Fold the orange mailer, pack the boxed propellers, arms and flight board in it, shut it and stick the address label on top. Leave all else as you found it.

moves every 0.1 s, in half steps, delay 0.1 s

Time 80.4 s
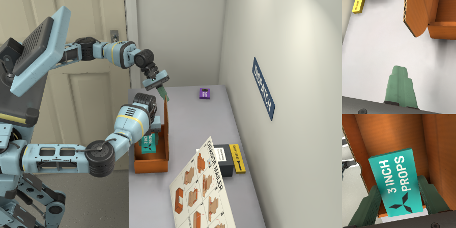C541 R482811570504600500600496508057e447760501 L501804627548577457414550492000e404771682

R499500512500500498500
hold
R500500498
R498504500
R500526500
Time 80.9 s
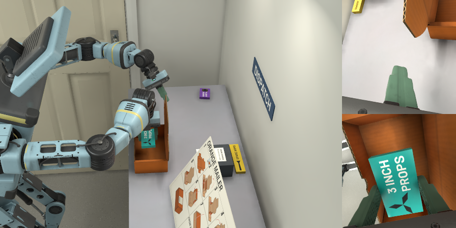C541 R482811573505600500600495508057e447760503 L501804627548577457414550492000e404771682

R500550500
R500568500
R502574500
R500562500
R500542500
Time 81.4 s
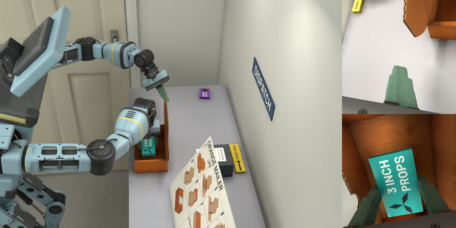C541 R482828573505600500600495508057e445769504 L501804627548577457414550492000e404771682

R500528500
R500520500
R500510500
hold
R500502500
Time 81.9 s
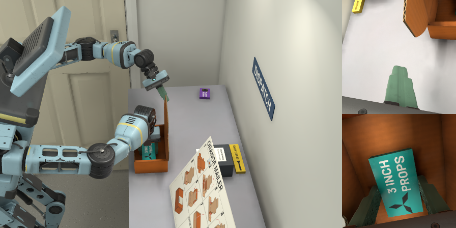C541 R482832573505600500600495508057e445772504 L501804627548576457414550492000e404771682

hold
R500502500500500500511
hold
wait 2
R500494500
R500466500e504476496
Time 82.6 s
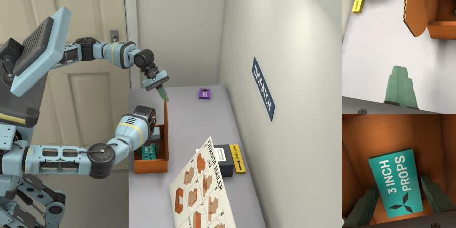C541 R482833573505600500600495508068e445772504 L501804627548577457414550492000e404771682

R502436500e509460495
R502414498e509454495
R497410494e507456489
R479426470e508464459
R459456442500500502500
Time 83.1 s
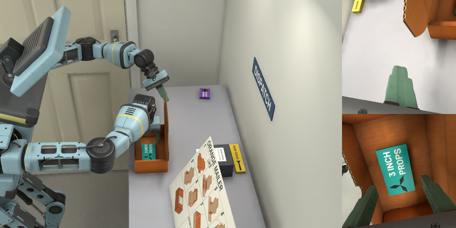C541 R480812570505600500599495508068e447761499 L501804627548576457414550492000e404771682

R451478423
R446490415500500502500
R442496414500500504500
R442494414
R442494414500500504500
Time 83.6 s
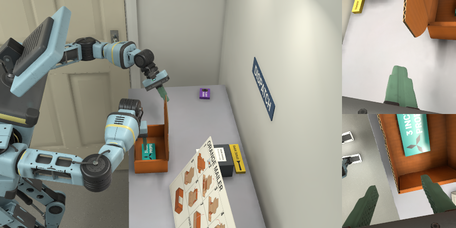C541 R467808550504600501600496509068e445761473 L501804627548576457414550492000e404771682

R444494414e472496413
R444496414498500504500e468492415
R442496414
R442496416500498504500
R444494414
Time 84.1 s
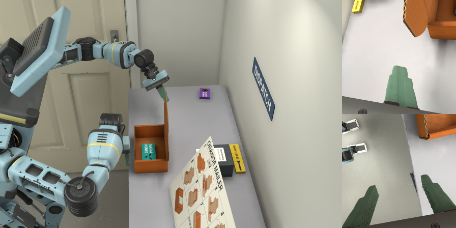C541 R451806527503600500600498509068e435760449 L501805627548576457414550492000e404771682

R444494414500500504500
R444494416
R451496427
R459496442
R477498468
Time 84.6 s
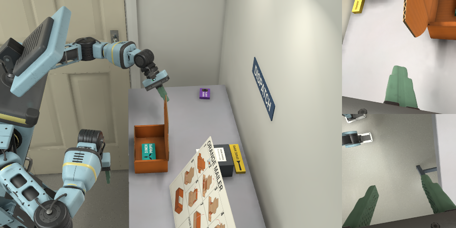C541 R436804505501600500600499509068e418759429 L501804627548576457414550492000e404771682

R493500489
hold
R502500500500500502500
hold
hold
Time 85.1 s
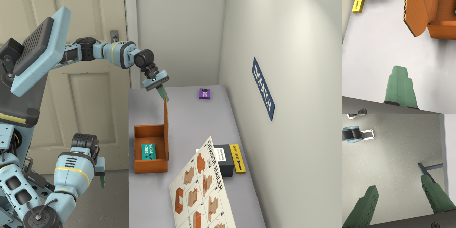C541 R435804502500600500600500509068e416759428 L501804627548577457414550492000e404771682

hold
B506500500
B518500500
B531500500
B541500500
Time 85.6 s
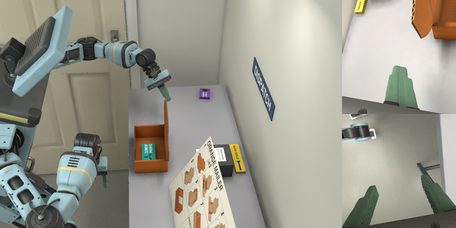C541 R441804503500600500600500509068e423759428 L507804628549576457414550492000e411771682

B550500500
B557500500
B561500500
B563500500
B562500500
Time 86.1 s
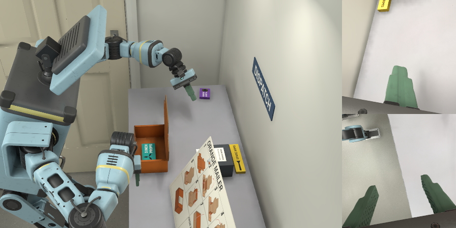C541 R473804506500600500600500509068e455759431 L539804630548577457414550492000e442771685

B558500500
B552500500
B543500500
B533500500
B522500500
